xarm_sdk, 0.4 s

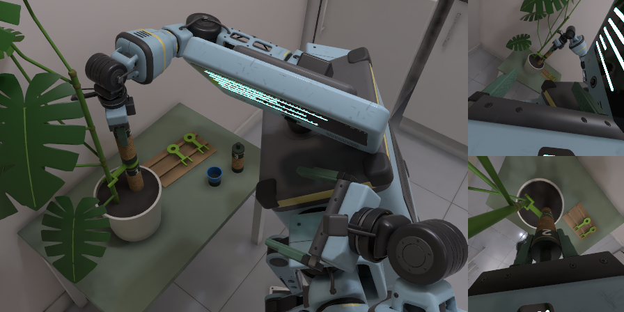R 565 -119 389, 0 1 -100, 34 -94 -1, 44. L 157 256 677, 71 -52 -47, -34 -84 41, 110. Base. Camera 224 615 1226, 4 -64 -77, -100 -8 2
right.set_servo_cartesian([564.6, -119.2, 389.2, -179.6, -0.4, 19.8])
right.set_gripper_position(336)
left.set_servo_cartesian([157.2, 256.3, 676.5, 139.0, -51.1, 11.9])
left.set_gripper_position(850)
base.move(0.0, 0.0, 0.0)

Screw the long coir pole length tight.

right.set_servo_cartesian([564.6, -119.3, 389.3, -179.5, 0.3, -26.2])
right.set_gripper_position(292)
